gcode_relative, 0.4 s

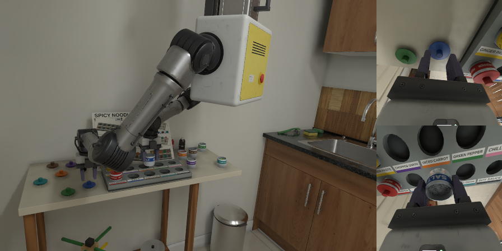R 355 30 99, 0 0 -100, -50 -86 1, 52. L 487 269 48, 0 0 -100, -50 -87 0, 36. Base. Camera -346 858 537, 50 -83 -24, -84 -53 8

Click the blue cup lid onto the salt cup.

T1 G91 G1 X19.9 Y67.6 Z-18.9 A0.0 B0.0 C0.0 S48.2
